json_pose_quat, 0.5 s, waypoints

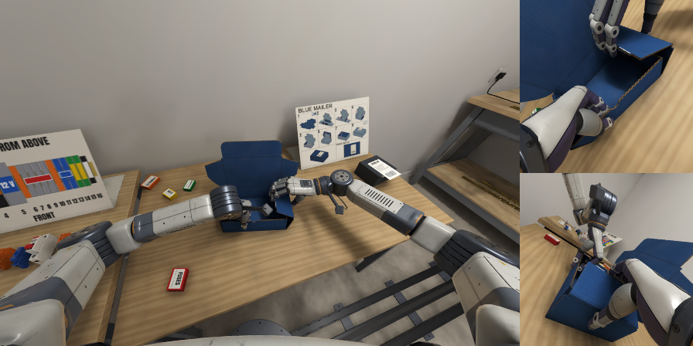R 511 -74 86, 2 61 -79, 1 79 61, 72, tips 15 -9 124, 21 76 125, 4 81 124, -12 80 121, -28 89 108. L 436 52 47, -23 0 -97, -96 17 22, 0, tips 16 -42 124, 20 -55 125, 4 -52 124, -12 -48 121, -27 -51 110. Base. Head 0 45. Camera 129 -1 616, 71 0 -71, 0 -100 0
{"right": {"position": [0.511, -0.074, 0.086], "rotation": [0.008, 0.010, 0.947, 0.321], "gripper": 0.072, "thumb": [0.015, -0.009, 0.124], "index": [0.021, 0.076, 0.125], "middle": [0.004, 0.081, 0.124], "ring": [-0.012, 0.080, 0.121], "little": [-0.028, 0.089, 0.108]}, "left": {"position": [0.436, 0.052, 0.047], "rotation": [0.087, 0.642, -0.758, -0.074], "gripper": 0.000, "thumb": [0.016, -0.042, 0.124], "index": [0.020, -0.055, 0.125], "middle": [0.004, -0.052, 0.124], "ring": [-0.012, -0.048, 0.121], "little": [-0.027, -0.051, 0.110]}, "base": [0.000, 0.000, 0.000], "head": [-0.001, 0.786]}

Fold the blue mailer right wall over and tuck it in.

{"right": {"position": [0.510, -0.071, 0.074], "rotation": [0.000, -0.012, 0.972, 0.233], "gripper": 0.044, "thumb": [0.017, 0.039, 0.124], "index": [0.021, 0.057, 0.122], "middle": [0.004, 0.070, 0.123], "ring": [-0.012, 0.073, 0.120], "little": [-0.027, 0.082, 0.110]}, "left": {"position": [0.435, 0.053, 0.040], "rotation": [0.091, 0.641, -0.758, -0.079], "thumb": [0.018, -0.079, 0.102], "index": [0.020, -0.032, 0.114], "middle": [0.004, -0.045, 0.121], "ring": [-0.011, -0.045, 0.120]}}
